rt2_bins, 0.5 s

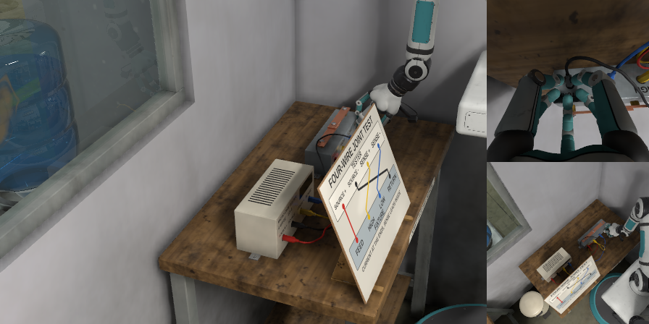R 494 -249 62, 58 1 -81, 69 52 50, 26, tips 0 -24 146, 23 -8 146, 13 18 147, -10 13 142, -22 -7 147. Base. Camera -12 1611 1069, 38 -77 -51, -91 -42 -5

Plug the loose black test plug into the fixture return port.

0 118 130 127 120 104 137 194 128 129 128 127 129 128 128 128 128 125 133 130 128 128 128 128 128 128
